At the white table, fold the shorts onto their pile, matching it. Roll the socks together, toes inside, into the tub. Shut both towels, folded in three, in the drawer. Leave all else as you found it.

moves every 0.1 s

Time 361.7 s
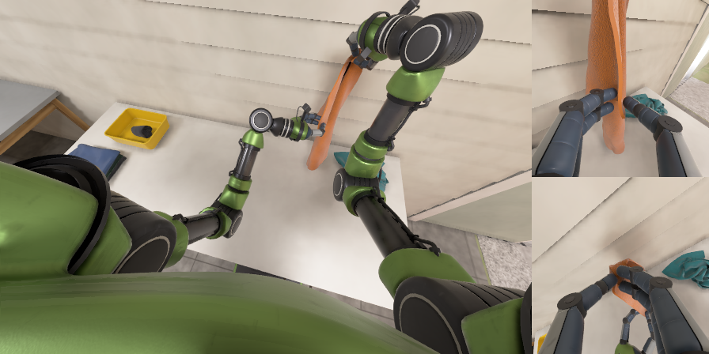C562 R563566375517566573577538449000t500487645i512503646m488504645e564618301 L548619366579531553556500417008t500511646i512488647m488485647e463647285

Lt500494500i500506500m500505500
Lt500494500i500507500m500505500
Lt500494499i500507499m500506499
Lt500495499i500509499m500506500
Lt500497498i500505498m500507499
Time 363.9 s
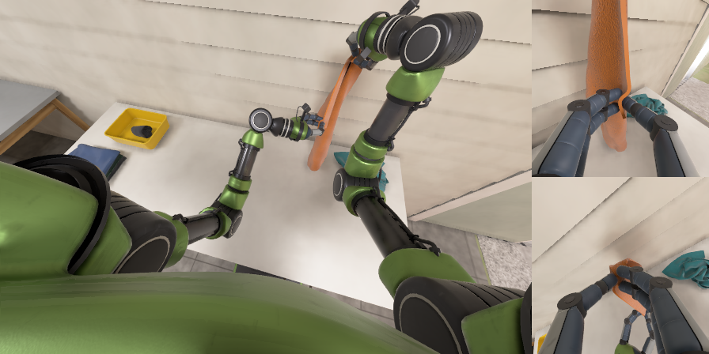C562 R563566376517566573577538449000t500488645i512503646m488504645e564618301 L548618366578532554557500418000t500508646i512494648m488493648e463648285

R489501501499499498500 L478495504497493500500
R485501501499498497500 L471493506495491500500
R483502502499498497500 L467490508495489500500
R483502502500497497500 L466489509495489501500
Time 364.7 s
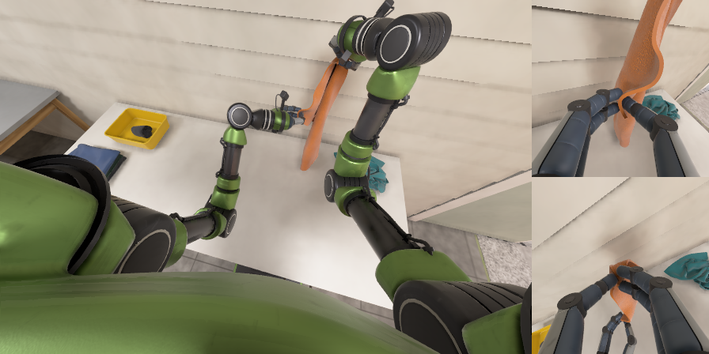C562 R553568378517566573581533452000t500487645i512503646m488504645e557619301 L527612373564539566574492433000t500508646i512494648m488493648e458648285

R485502502 L468484510495489500500
R485502502499498497500 L468483510495490501500
R485502502500498498500 L469483510495490501500
R485502502500498498500 L469483510495490501500
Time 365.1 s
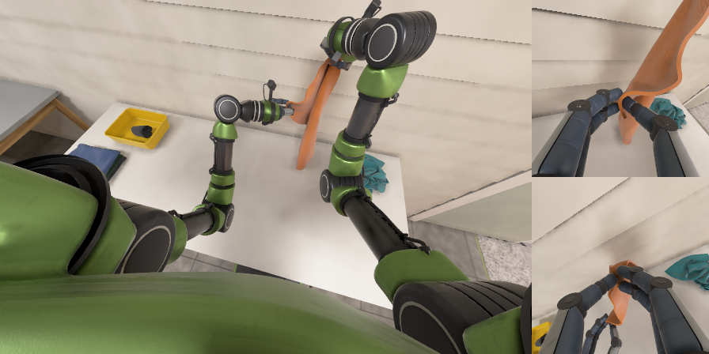C562 R548569379517566573584530454000t500488645i512503646m488504645e554618302 L516607377556544571581489443000t500508646i512494648m488493648e457647288

R485502501500498498500 L470482510495489500500
R486502501500498498500 L470482510494489500500
R487502501500498497500 L470481510494489500500
R487502501500498498500 L471480510494489501500
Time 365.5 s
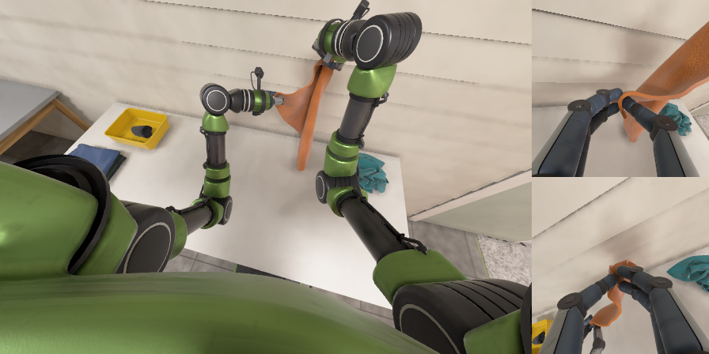C562 R543570380517566573585527456000t500488645i512503646m488504645e551619301 L506601380547549574588485454000t500508646i512495648m488493648e455645294

R487502501499498498500 L472479510494489501500
R488501501499498498500 L472478511494490501500
R488501501500498498500 L473476511495490500500
R488501501500498498500 L473476511495490500500
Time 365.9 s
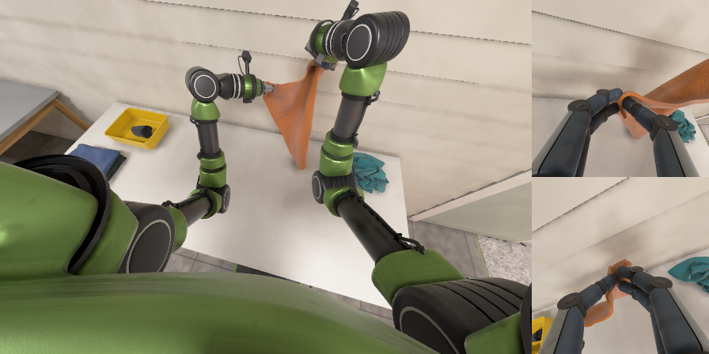C562 R539571381517566573587525457000t500488645i512504646m488504645e548618301 L496594385538554575592483466000t500508646i512495648m488493648e454641302

R488502501500498498500 L475475511495490500500
R489501501500498498500 L475475511495490500500
R489501501500498498500 L476474511495491500500
R489501501500498498500 L475475511495491500500
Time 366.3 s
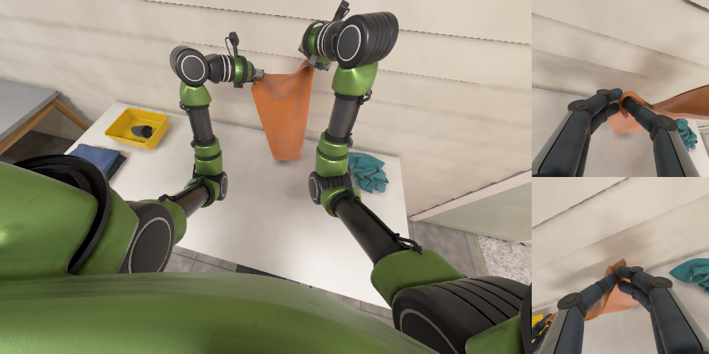C562 R535571382517566573588523459000t500488645i512504646m488503645e546618301 L488586389529559576596481477000t500508646i512495648m488493648e452635310

R489501501 L476474511495491501500
R490502501499498498500 L476474510495491501500
R490501501 L477473510495491501500
R491501500500498498500 L477473510495491500500
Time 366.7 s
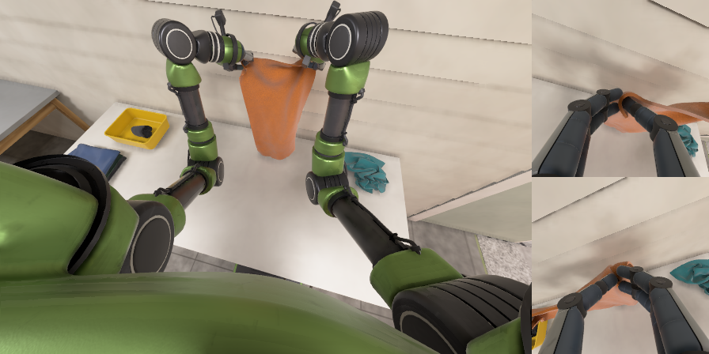C562 R531572383517566573590520461000t500488645i512504647m488503645e544618301 L479578393521563574597481489000t500508646i512495648m488493648e450627319

R492501500500499499500 L481476509496493500500
R494501499500499499500 L485481507497494500500
R496500499
L497494501
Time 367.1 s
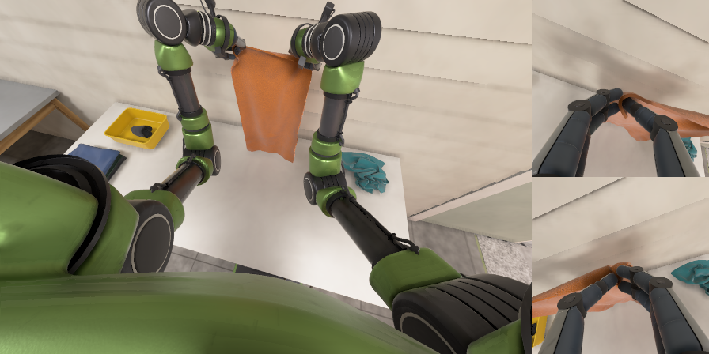C562 R529573383517566573590519462000t500488645i512504647m488503645e542618301 L474573395517566573598481495000t500508646i512495648m488493648e448620325

L500498499
hold
hold
hold
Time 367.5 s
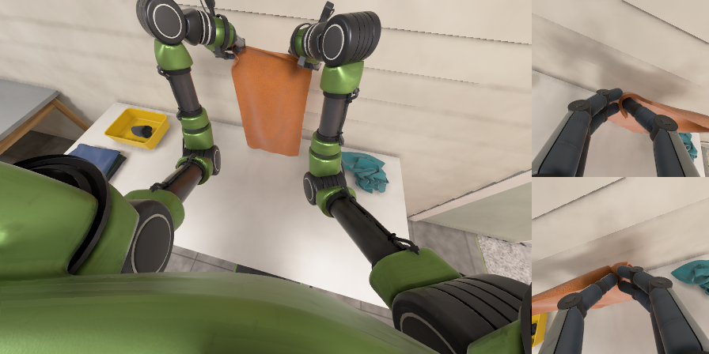C562 R529573383517566573590519462000t500488645i512504647m488503645e542618301 L474573396516566573598481496000t500508646i512495648m488493648e448620325

hold
R502499498 L502498498
hold
hold
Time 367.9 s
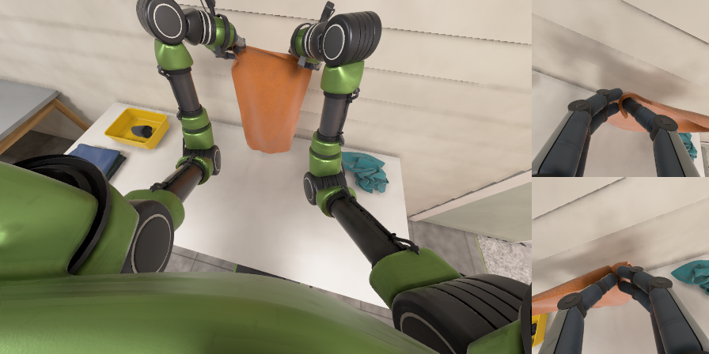C562 R529573383517566573590519462000t500488645i512504647m488503645e542618301 L474573396516566573598481496000t500508646i512495648m488493648e448620325

L501499498
hold
hold
hold
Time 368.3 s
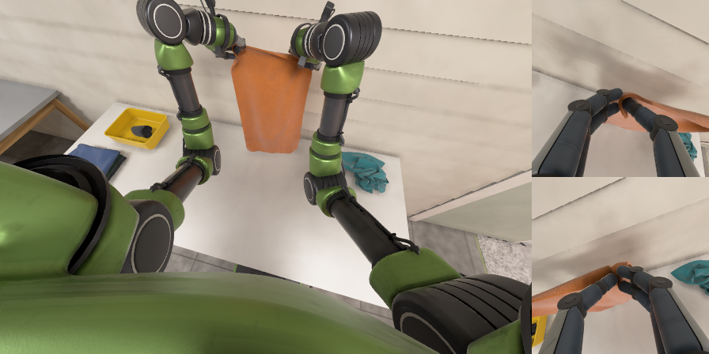C562 R529573383517566573590519462000t500488645i512504647m488503645e542618301 L474573396516566573598481496000t500508646i512495648m488493648e448620325

hold
hold
hold
hold
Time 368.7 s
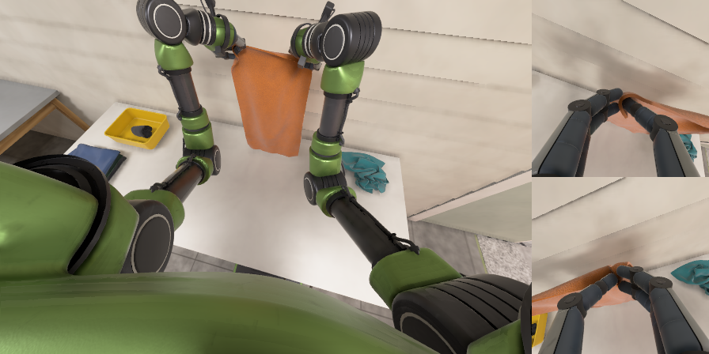C562 R529573383517566573590519462000t500488645i512504647m488503645e542618301 L474573396516566573598481496000t500508646i512495648m488493648e448620325

hold
hold
hold
hold
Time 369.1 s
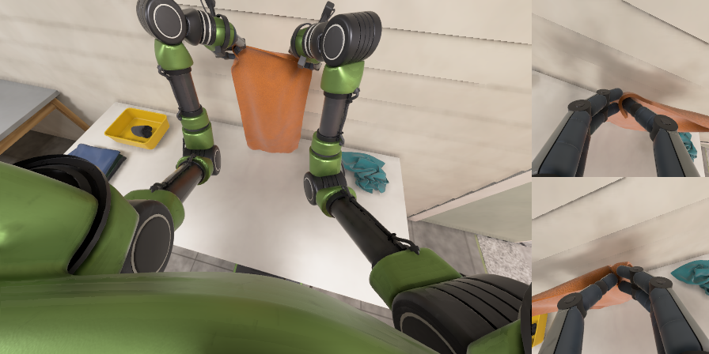C562 R529573383517566573590519462000t500488645i512504647m488503645e542618301 L474573396516566573598481496000t500508646i512495648m488493648e448620325

hold
hold
hold
hold
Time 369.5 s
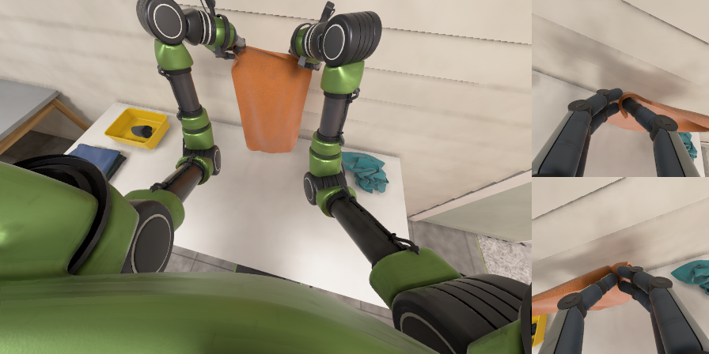C562 R529573383517566573590519462000t500488645i512504647m488503645e542618301 L474573396516566573598481496000t500508646i512495648m488493648e448620325

hold
hold
hold
hold
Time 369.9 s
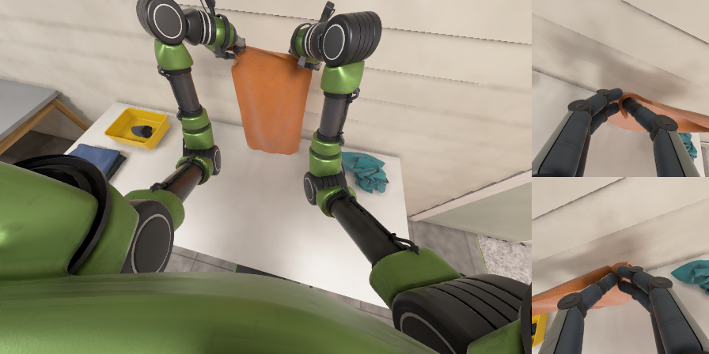C562 R529573383517566573590519462000t500488645i512504647m488503645e542618301 L474573396516566573598481496000t500508646i512495648m488493648e448620325

hold
hold
hold
hold
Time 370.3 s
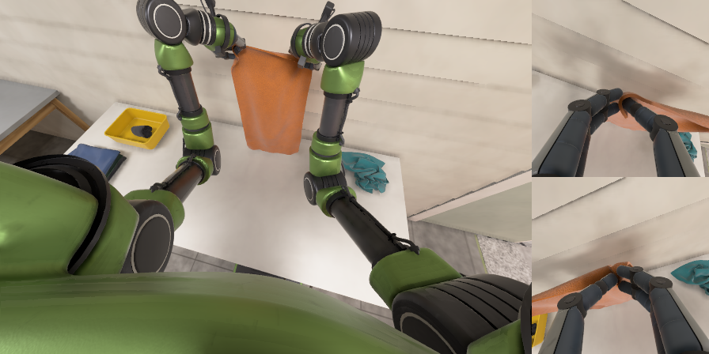C562 R529573383517566573590519462000t500488645i512504647m488503645e542618301 L474573396516566573598481496000t500508646i512495648m488493648e448620325

hold
hold
hold
hold
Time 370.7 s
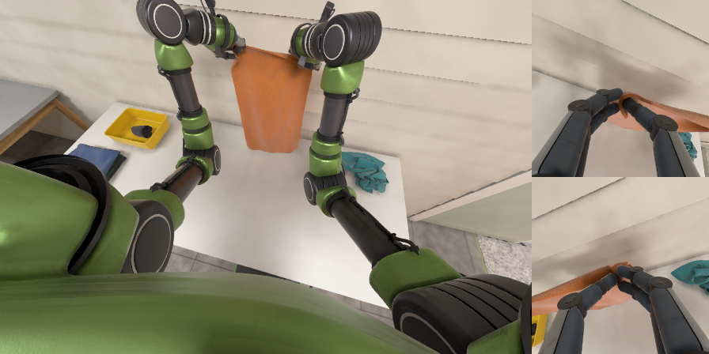C562 R529573383517566573590519462000t500488645i512504647m488503645e542618301 L474573396516566573598481496000t500508646i512495648m488493648e448620325

hold
hold
hold
hold
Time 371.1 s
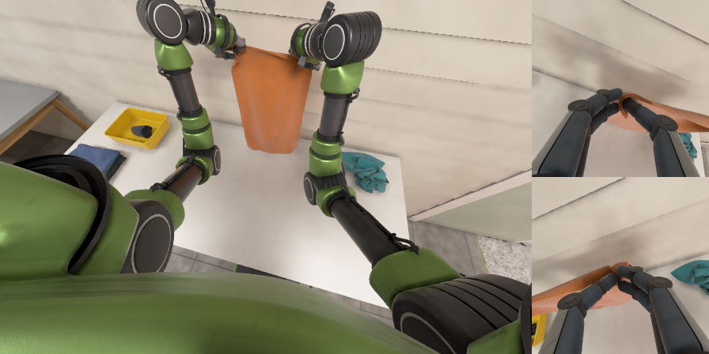C562 R529573383517566573590519462000t500488645i512504647m488503645e542618301 L474573396516566573598481496000t500508646i512495648m488493648e448620325

hold
hold
hold
hold
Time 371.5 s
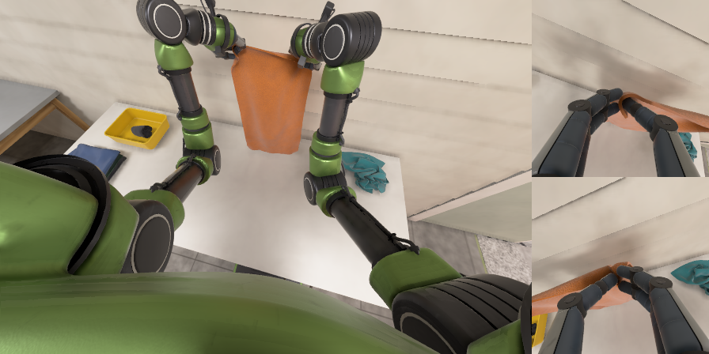C562 R529573383517566573590519462000t500488645i512504647m488503645e542618301 L474573396516566573598481496000t500508646i512495648m488493648e448620325

hold
hold
hold
hold
R502499499 L502499498
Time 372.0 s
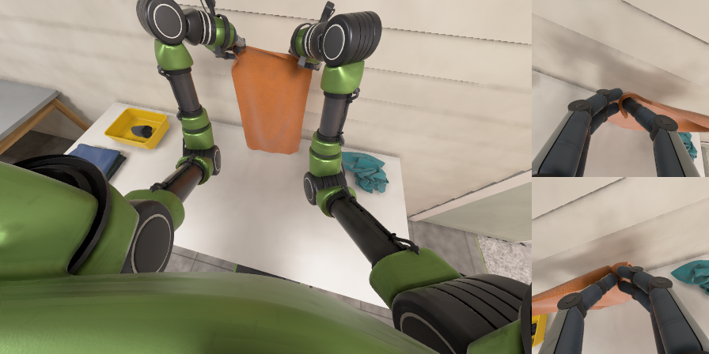C562 R529573383517566573590519462000t500488645i512504647m488503645e542618301 L474573396516566573598481496000t500508646i512495648m488493648e448620325

R504499499 L503499499 B499502500
R506499500 L505499500 B498503500
R507499500 L506499500 B497505500
R507499501 L507498501 B496506500
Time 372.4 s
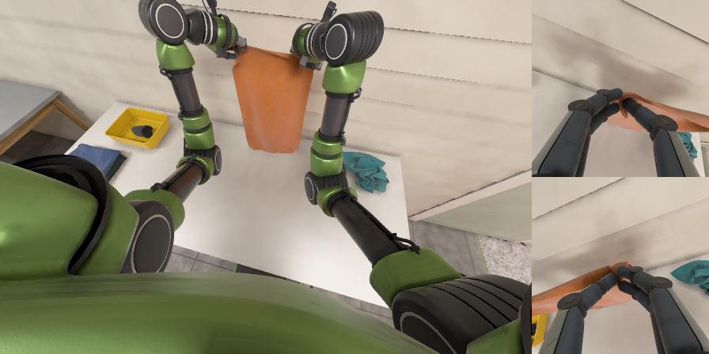C562 R530573383517566573590519462000t500488645i512504647m488503645e543618301 L475573396516566573598481496000t500508646i512495648m488493648e448620325

R510499502 L510498502 B495508500
R512499503 L512499503 B494509500
R515499503 L514499503 B493510500
R516499504 L515499504 B492511500
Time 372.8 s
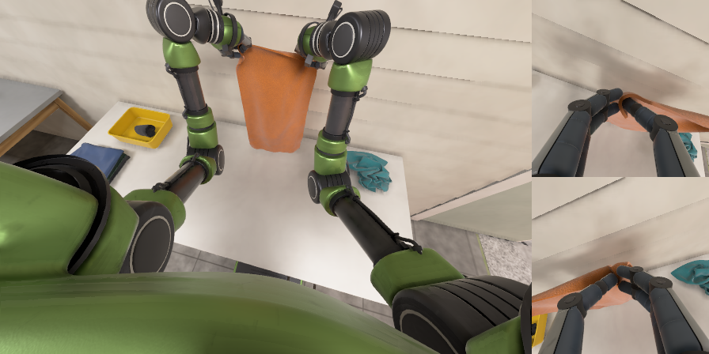C562 R534573385517566573590519462000t500488645i512504647m488503645e545617301 L479573397516566573598481496000t500508646i512495648m488493648e451619326

R517499504 L517498504 B492512500
R518499505 L518498505 B491513501
R518499506 L519499505 B491513501
R520499506 L519499506 B491514500
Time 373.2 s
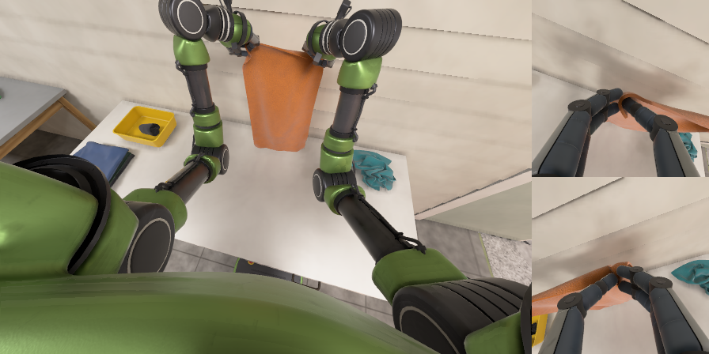C562 R540573387517566573590519462000t500488645i512504647m488503645e549617302 L485572399516566573598481496000t500508646i512495648m488493648e455618326

R520498506 L520499506 B491514500
R521499506 L521499506 B490514500
R520499506 L520499506 B490514500
R521499505 L520499505 B490515500
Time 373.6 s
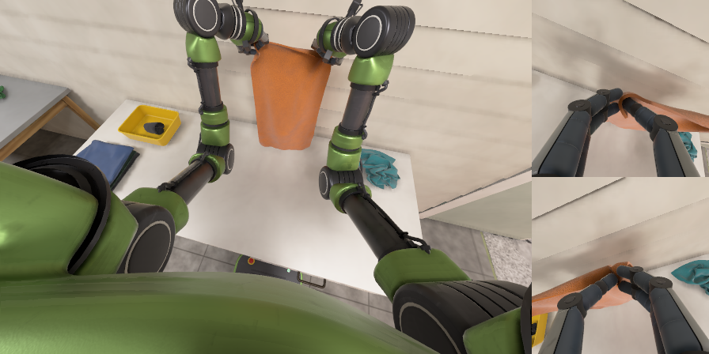C562 R546573389517566573590519462000t500488645i512504647m488503645e554616303 L491573402516566573598481496000t500508646i512495648m488493648e459617326

R520499505 L520499505 B490514500
R519499505 L519499506 B491513500
R518499505 L518498505 B492513500
R519500505 L518499505 B492513501
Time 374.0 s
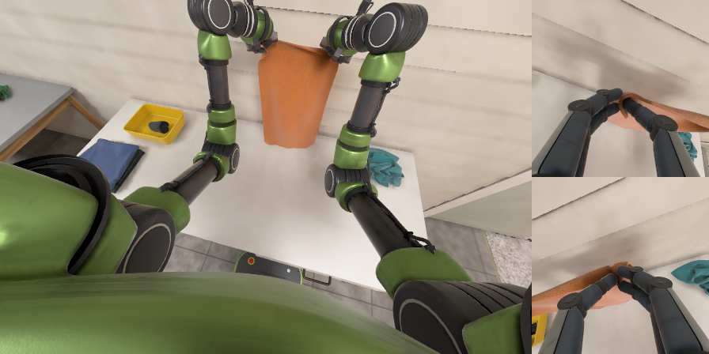C562 R552572391517566573590519462000t500488645i512504647m488503645e557615304 L497572404516566573598481496000t500508646i512495648m488493648e463616327

R517500505 L516500505 B492511500
R514499504 L514499504 B493510500
R513498502 L513498502 B494509500
R512499502 L512499502 B495508500
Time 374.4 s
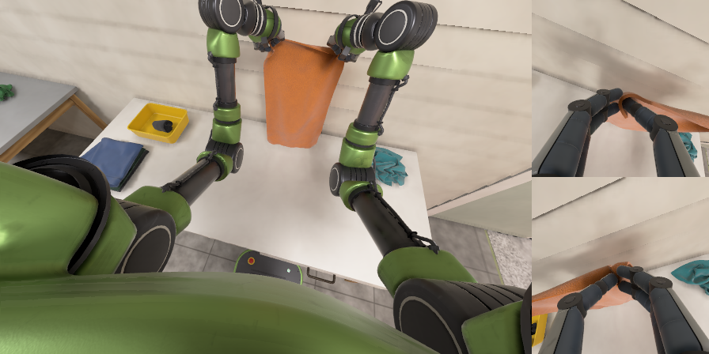C562 R558573394517566573590519462000t500488645i512504647m488503645e561614304 L503572406516566573598481496000t500508646i512495648m488493648e467615327

R510499502 L509499502 B496506500
R508499502 L508499502 B497505500
R506499501 L506499501 B498503500
hold
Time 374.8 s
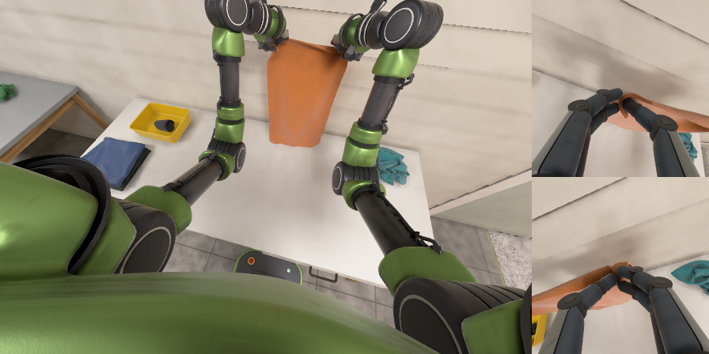C562 R561573395517566573590519462000t500488645i512504647m488503645e563614304 L506573407516566573598481496000t500508646i512495648m488493648e468614327

hold
L501499498500501500500
hold
R500499498
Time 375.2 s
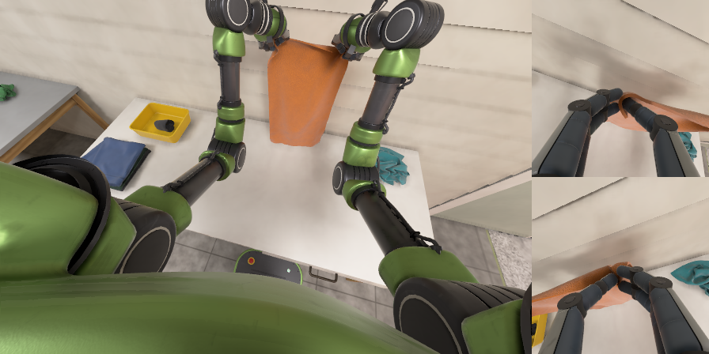C562 R561573395517566573590519462000t500488645i512504647m488503645e563614304 L506573407517566573598481495000t500508646i512495648m488493648e468614327

hold
hold
hold
hold
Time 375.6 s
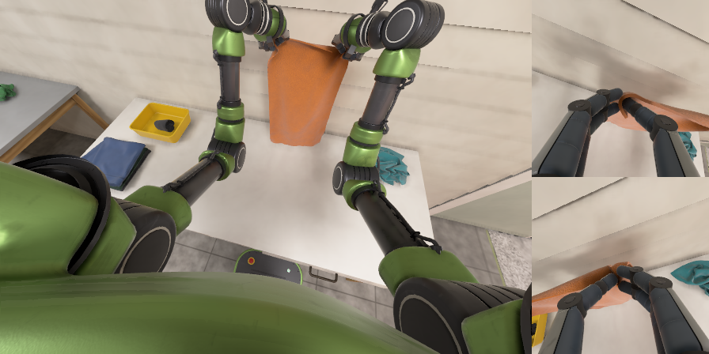C562 R561573395517566573590519462000t500488645i512504647m488503645e563614304 L506573407517566573598481495000t500508646i512495648m488493648e468614327

hold
hold
hold
hold
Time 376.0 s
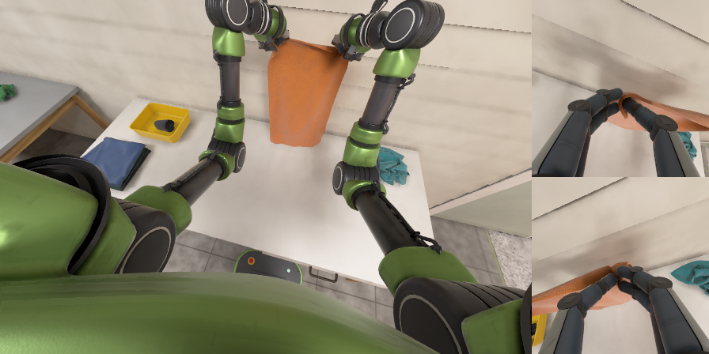C562 R561573395517566573590519462000t500488645i512504647m488503645e563614304 L506573407517566573598481495000t500508646i512495648m488493648e468614327

hold
hold
hold
hold
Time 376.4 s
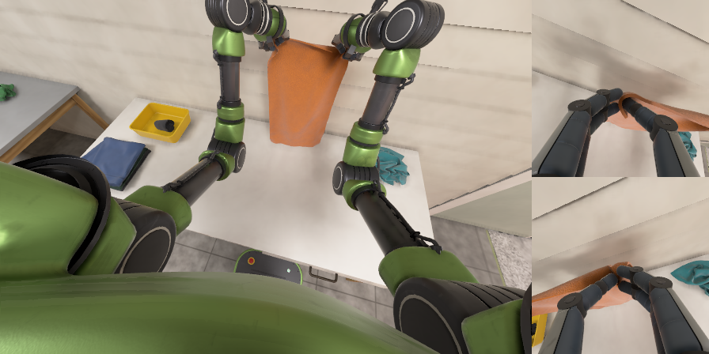C562 R561573395517566573590519462000t500488645i512504647m488503645e563614304 L506573407517566573598481495000t500508646i512495648m488493648e468614327

hold
hold
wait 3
R500504497 L499504497499500500500
R500511495499500500500 L499509496
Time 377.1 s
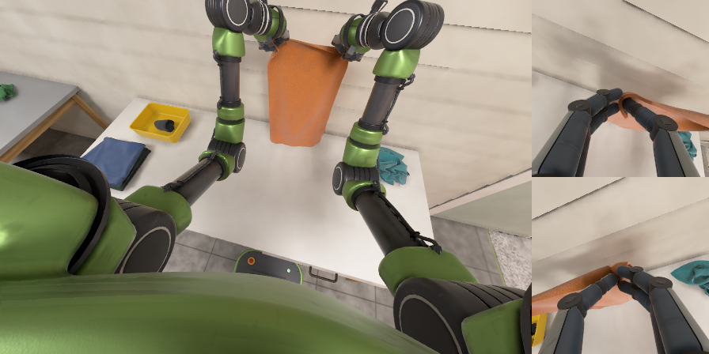C562 R561573394517566573590519462000t500488645i512504647m488503645e563614304 L506573407517567573598481495000t500508646i512495648m488493648e468614327

R499520492498500500500 L497518492498500500500
R499525488497500501500 L496523489498500500500
R498529485497500501500 L495527486497499501500
R497530483497500501500 L496528484497499501500
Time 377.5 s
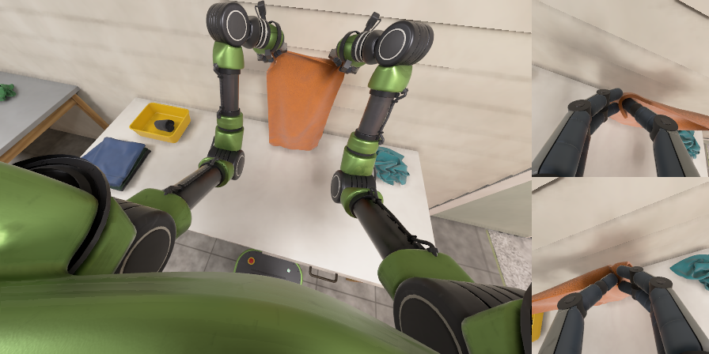C562 R560582391516569571590519461000t500488645i512504647m488503645e563619300 L505581404516569571598481496000t500508646i512495648m488493648e467619323

R497529482496500501500 L496527482496500501500
R496529481495500501500 L496527480495500501500
R496526478494500501500 L495526479494500501500
R495525477494500501500 L494525477494500501500
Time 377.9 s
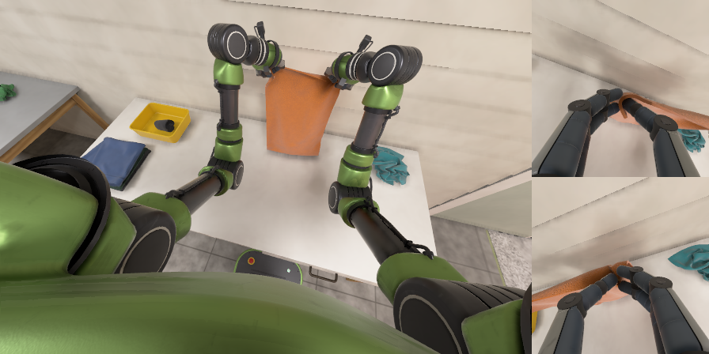C562 R559592385515573567590518460000t500488645i512503647m488503645e562626294 L503591398516573567598482497000t500508646i512495648m488493648e465626318

R495523475494500501500 L494524476494500501500
R494524474495500501500 L494523474495500501500
R494523474495500501500 L494522474495500501500
R494522473495500501500 L494522473495500502500
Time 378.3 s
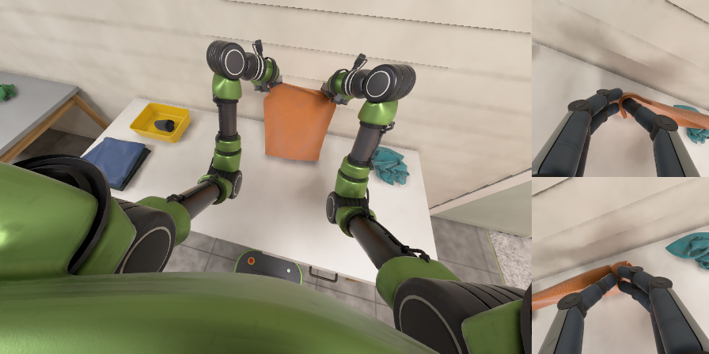C562 R557600377514577563590517459000t500488645i512503647m488503645e561632288 L501599390515577563599483497000t500508646i512495648m488493648e464632312

R495522473495500501500 L494522473495500501500
R495522473495500501500 L494522473495500501500
R495522474495500501500 L494522474495500501500
R494522474495500501500 L494522474495500501500
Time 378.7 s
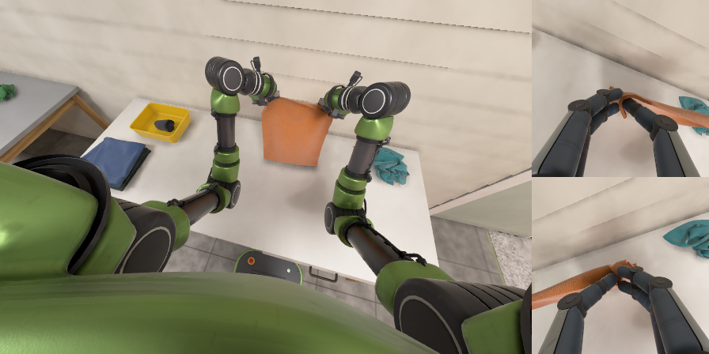C562 R555608368513580558590515459000t500488645i512503646m488503645e560637282 L499606381514580558599484498000t500508646i512495648m488493648e462637305

R494522474495501501500 L494523474495500501500
R494523474495501501500 L494523474495500501500
R494523474495500501500 L494523474495500502500
R495523474494500501500 L494522474494500502500
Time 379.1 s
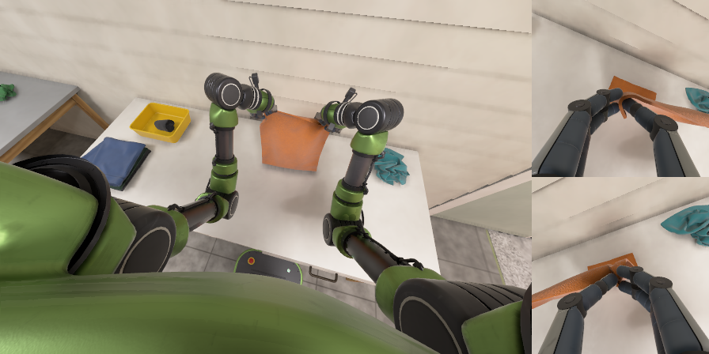C562 R553616360513583554589514457000t500488645i512503646m488504645e559642274 L497615373513583554599486499000t500508646i512495648m488493648e460642298

R495523474494500502500 L494523475494500502500
R495523475493500502500 L494523475494500501500
R494523475494500502500 L495523475494499501500
R494523475494500501500 L495523474494499501500
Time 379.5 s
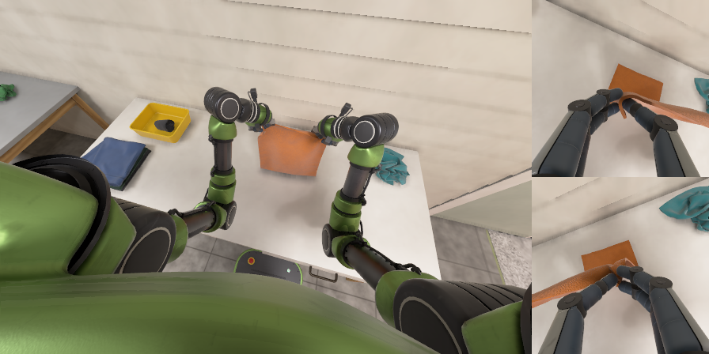C562 R551624351511587548589513456000t500488645i512503646m488504645e558646267 L496623364511587548599487500000t500508646i512495648m488493648e458646291

R495524474494500501500 L494523474494500501500
R495523474494500501500 L494523474494500501500
R495523474494500501500 L494523475494500501500
R494523475494500501500 L495523475493500502500
